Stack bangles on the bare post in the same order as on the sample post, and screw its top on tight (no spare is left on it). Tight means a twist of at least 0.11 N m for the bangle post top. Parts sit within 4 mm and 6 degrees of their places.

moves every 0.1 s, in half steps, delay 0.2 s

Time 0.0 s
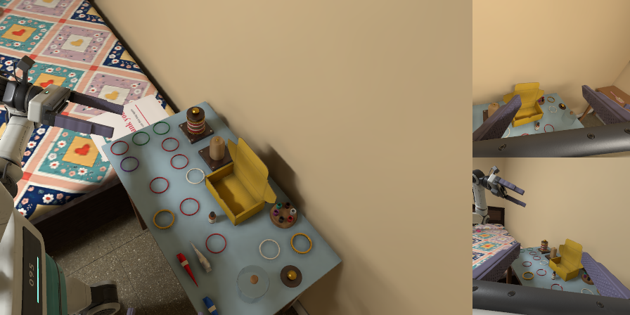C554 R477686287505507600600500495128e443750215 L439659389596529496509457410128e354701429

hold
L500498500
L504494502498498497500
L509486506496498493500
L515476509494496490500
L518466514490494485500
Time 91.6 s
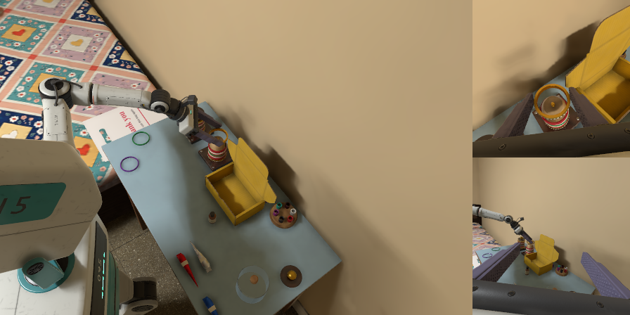C554 R508686280519507598598500481128e463750213 L503744450574567506508500400074e380686435

L500534500
L500534500
L500532500
L500526500500500500513
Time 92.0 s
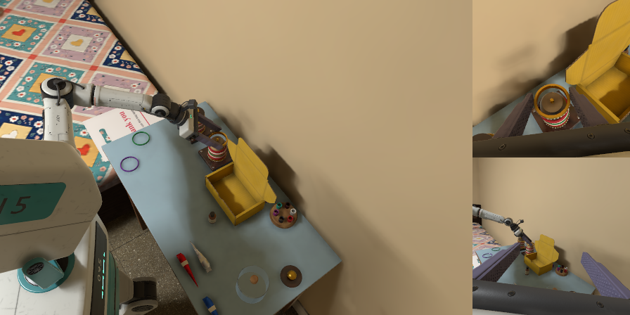C554 R508686280519507598598500481128e463750213 L503750450574567506508500400074e381686435

L500516500
hold
L500500500
hold
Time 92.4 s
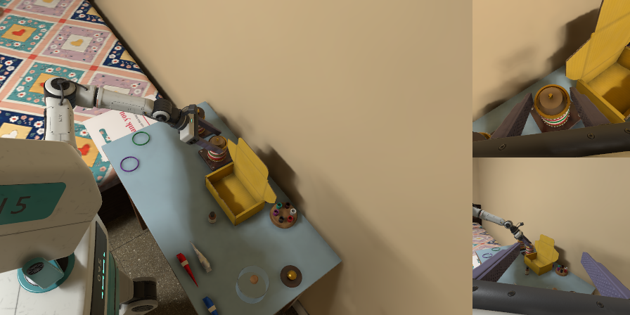C554 R508686280519507598598500481128e463750213 L503755450574567506508500400087e382686436

hold
L488484500e481504496
L476464499
L462442496
L454428491500500500497
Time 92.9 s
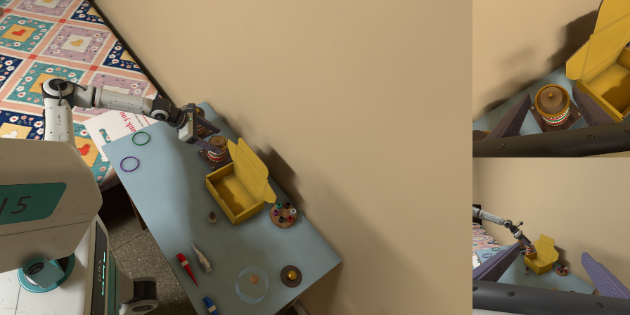C554 R508686280519507598598500481128e463750213 L501752450574567506508500400087e381687436

L469432470499500503500
L494452442499500506500
L526486425498500508500
L549512417498502508495
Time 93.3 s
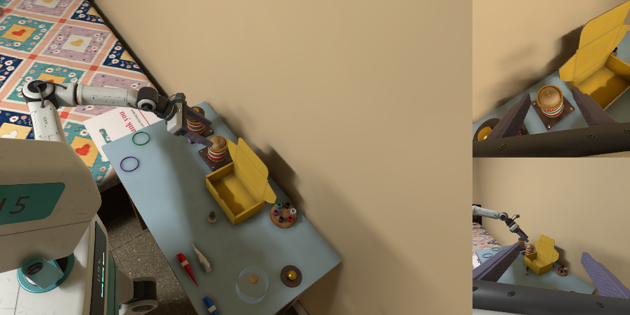C554 R508686280519507598598500481128e463750213 L494738445573568506509500400087e371685431

L559524413498500508500
L558526412500500507497
L558524412500500507500
L559524413498500508496
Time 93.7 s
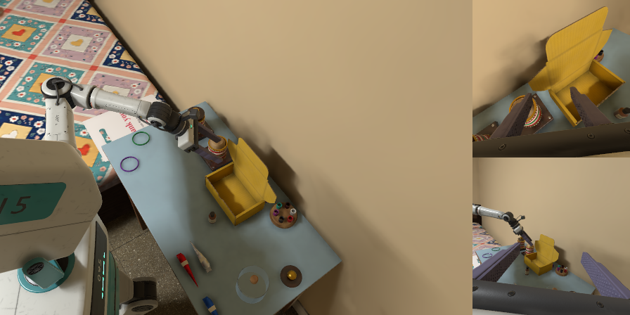C554 R508686280519507598598500481128e463750213 L504740426568573506508500400076e382686436

L559524413498500508500
L559524413498500508497e618516499
L558524412500500507500
L559522413500500507497
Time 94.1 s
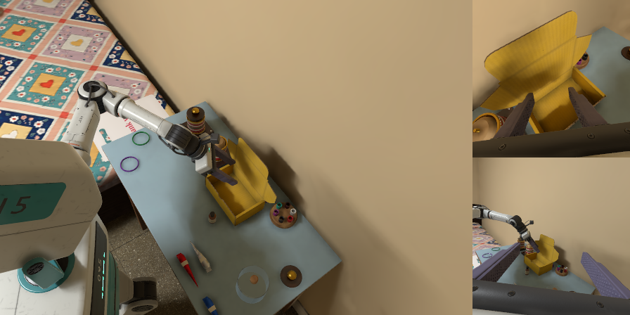C554 R508686280519507598598500481128e463750213 L517746407563577505508500400069e405691439

L556526413499500510500
L556524413498500508497
L558524412500500507500
L558524412500500507497e600510442
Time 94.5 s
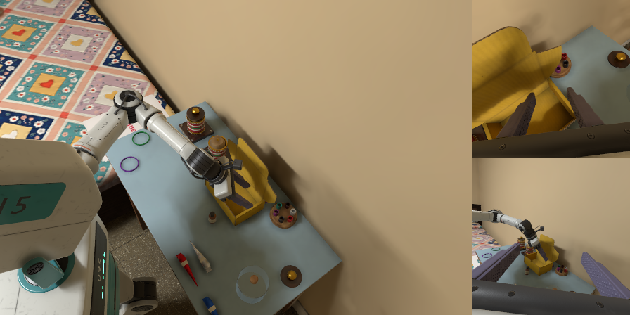C554 R508686280519507598598500481128e463750213 L530751387558582505509500400063e431694435

L556524413498500508500
L557522414498500508497
L556524413500500507500
L558522412500500507497
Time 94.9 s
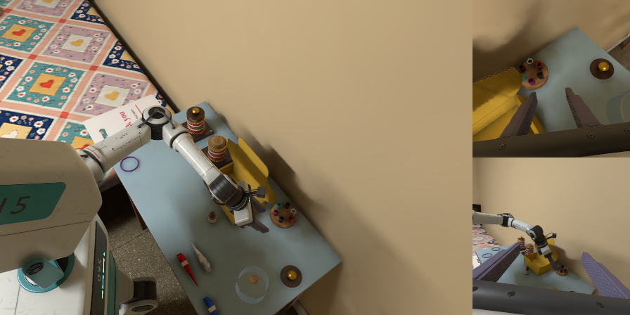C554 R508686280519507598598500481128e463750213 L543757368552585505509500400057e454697422

L558522412500500507500
L559522413499502506497
L557522417499502506500
L551520423499500506500
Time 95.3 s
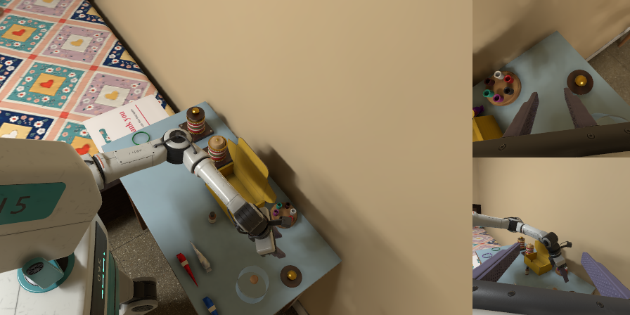C554 R508686280519507598598500481128e463750213 L555762348546588505509501400051e471700402

L538514441498500504500
L525510461499500503500
L514504482
hold
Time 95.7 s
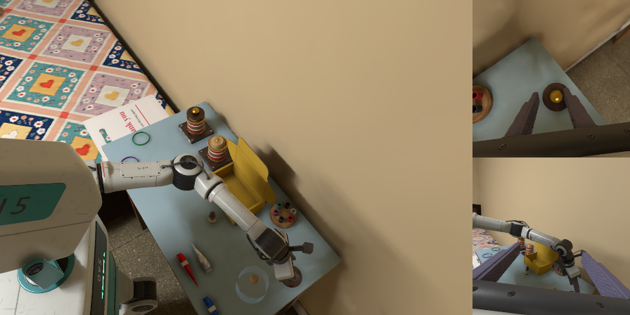C554 R508686280519507598598500481128e463750213 L565766333542591504509500400051e479701381

hold
hold
hold
hold
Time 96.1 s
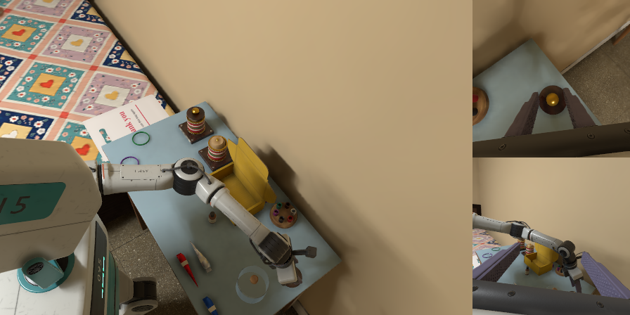C554 R508686280519507598598500481128e463750213 L566766332542591504509501400051e480701377

L500518500500500500497
L498536501500500500493
L498542501
L500534500
L499518498
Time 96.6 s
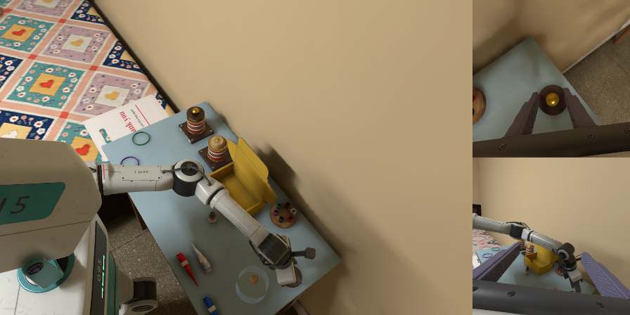C554 R508686280519507598598500481128e463750213 L566770332542591505509501400051e480703377

L500506500
hold
L500500500500500500479
hold
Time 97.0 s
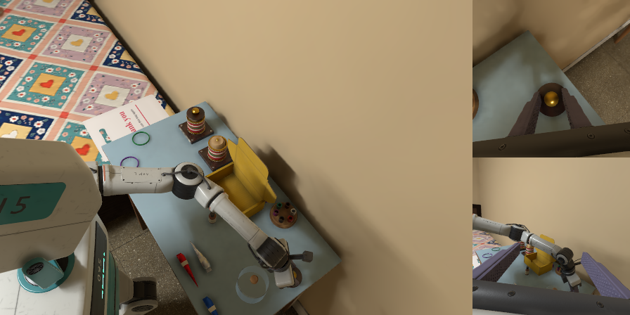C554 R508686280519507598598500481128e463750213 L566775332542591504509501400044e480705376

hold
hold
L500500500498500501492
hold
hold
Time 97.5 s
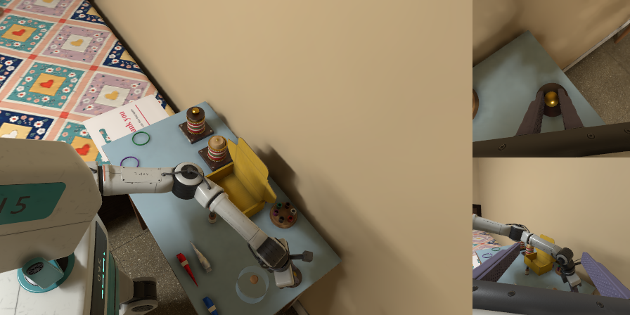C554 R508686280519507598598500481128e463750213 L566775332542591504509501400029e480705376

L498482501500504500500
L495462508500508500500
L480446529499508498500
L462446552500504500500
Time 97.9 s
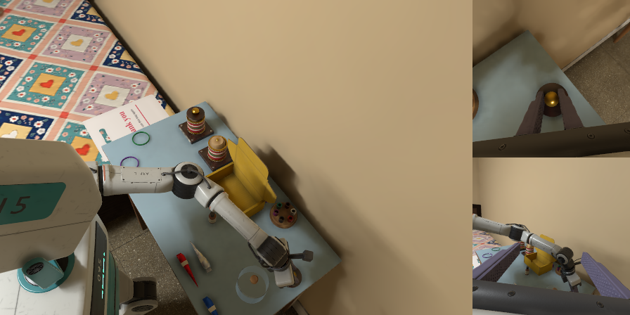C554 R508686280519507598598500481128e463750213 L566773332542591503508500400029e480705377

L451454573500500500500
L445464582501496502500e460476594
L441468587501494502500
L440470585
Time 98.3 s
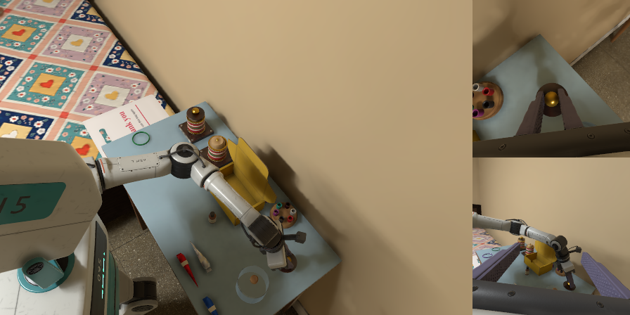C554 R508686280519507598598500481128e463750213 L559762342543590502505500400029e475700393

L441470587
L441472587499498503500
L439472588
L439472588
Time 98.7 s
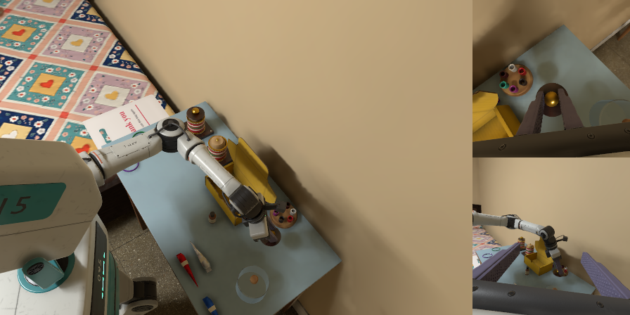C554 R508686280519507598598500481128e463750213 L546755361543590503507500400029e464696412

L441474587500502500500
L441476587
L441478587501504502500
L440478585501508502500
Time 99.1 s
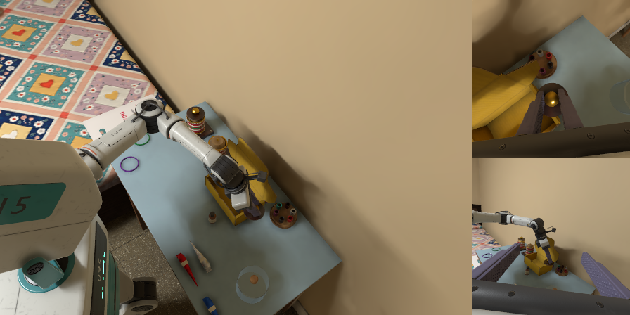C554 R508686280519507598598500481128e463750213 L533749381543590503507500400029e447694427

L440478585500510500500
L440480585500512500500
L440484585501516502500
L440486585501520502500
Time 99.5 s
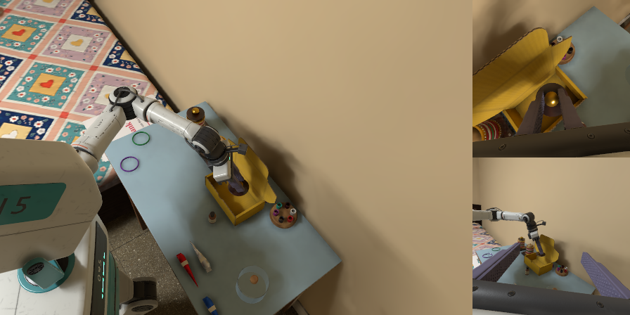C554 R508686280519507598598500481128e463750213 L520744400543590501502500400029e426692437

L441488587500522500500
L444490587500524500500
L452494592501524502500
L461498596501520502500
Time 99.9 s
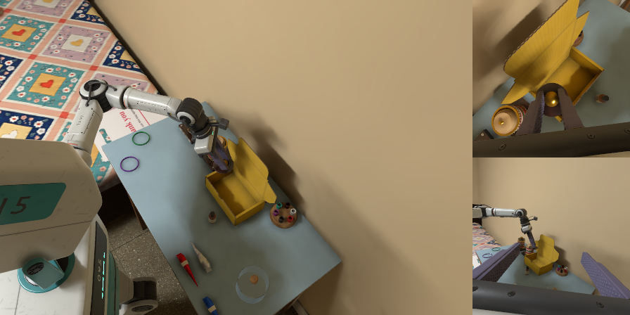C554 R508686280519507598598500481128e463750213 L506741419542590495487500401029e405689439

L481506594500512500500
L503512588
L521514563503496501500
L525510536503492501500
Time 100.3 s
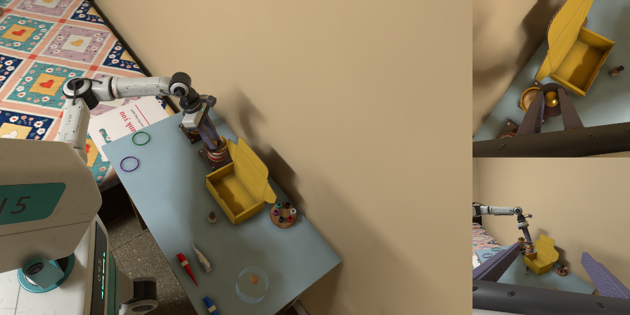C554 R508686280519507598598500481128e463750213 L498741440541590488473499404029e396688439

L518506514
hold
hold
hold
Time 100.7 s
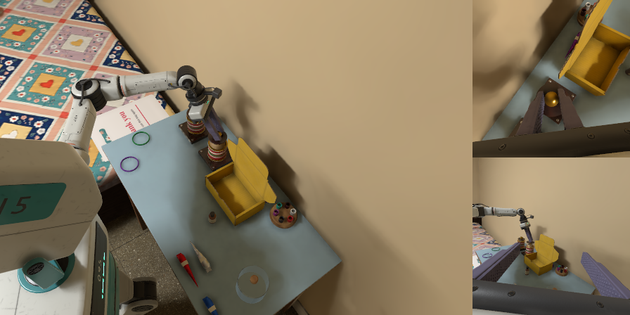C554 R508686280519507598598500481128e463750213 L502743449541591490476500403029e402689439

L500498500500498500500
hold
L500502500
L500512500
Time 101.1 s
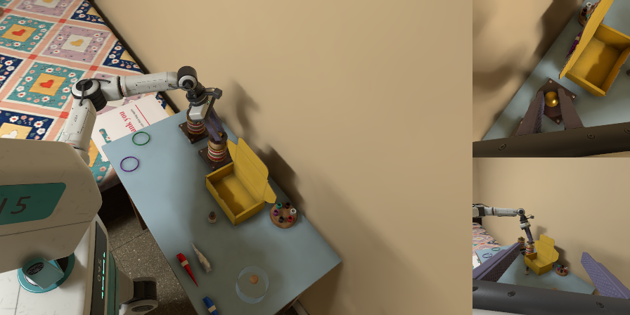C554 R508686280519507598598500481128e463750213 L503743449541591490477500403029e402689439

L500516500
L500514500
L500510500
L500512500
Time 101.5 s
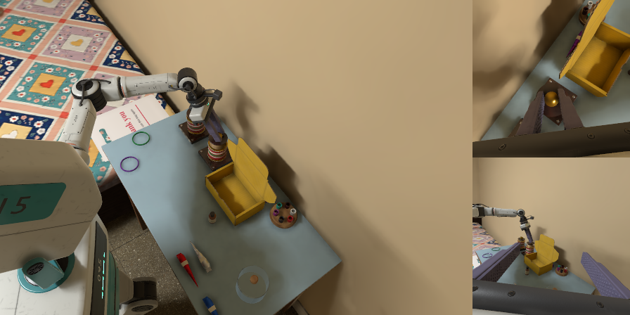C554 R508686280519507598598500481128e463750213 L503745449541591490477500403029e402689439

L500512500
L500512500
hold
hold
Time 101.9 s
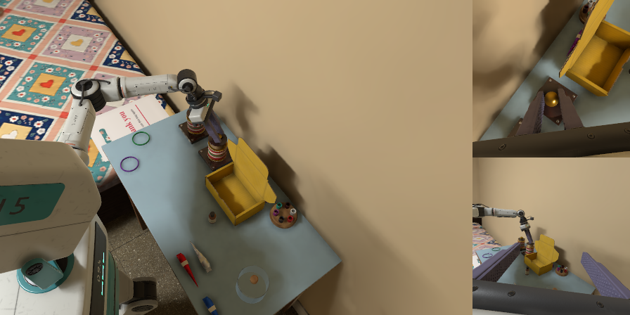C554 R508686280519507598598500481128e463750213 L502747449541591490477500403029e401690439

hold
L503500501500500500510
hold
hold
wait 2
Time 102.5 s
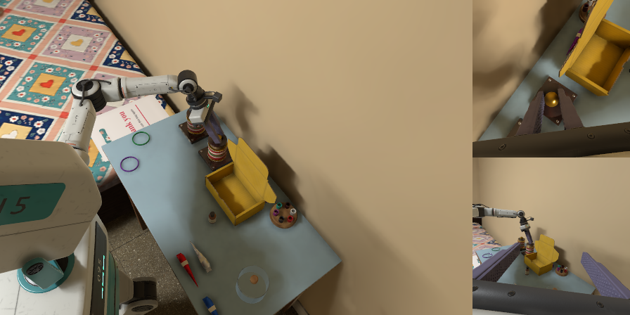C554 R508686280519507598598500481128e463750213 L502748449541591490477500403030e402690439

hold
L500500500501500502500
L498502501503496508500
L498502501502492515500
L498500501505488523500e543498501
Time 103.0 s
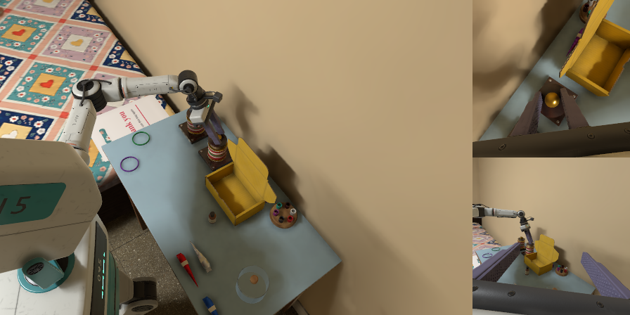C554 R508686280519507598598500481128e463750213 L503748449540591490477500403039e402690439

L497502502505486527500
L496502500505484530500
L494502502503484531500
L494500502503486531500
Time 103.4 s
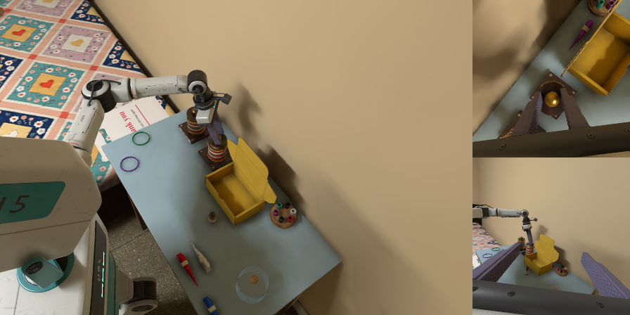C554 R508686280519507598598500481128e463749213 L502748449526596496485500401039e411690439

Re502500499 L493500500502488525500e553492490
L494500499502492518500
L497500499501496509500
L500502500500498504500
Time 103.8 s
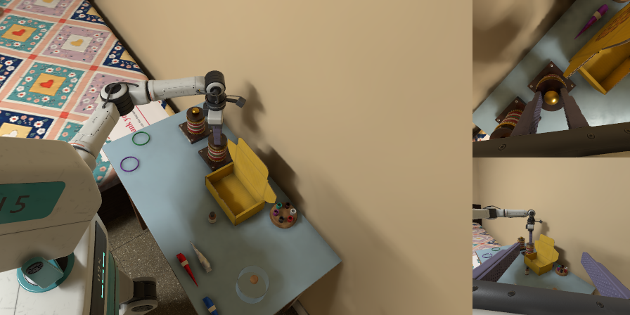C554 R508686280519507598598500481128e463749213 L501748449504600499496500400039e424689437

hold
hold
hold
L500500500500484500500
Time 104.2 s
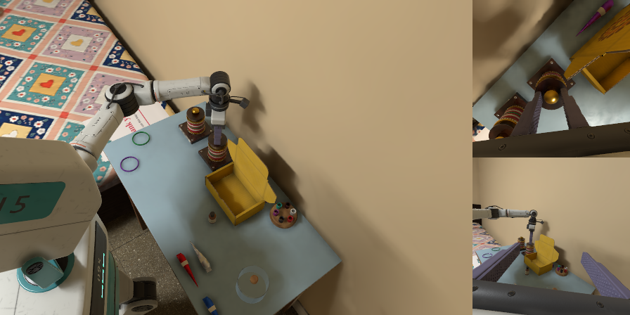C554 R508686280519507598598500481128e463749213 L500748449500600500498500400039e427689436

L500500500500464500500
L500500500500440500500
L500500500500418500500
L500500500500408500500
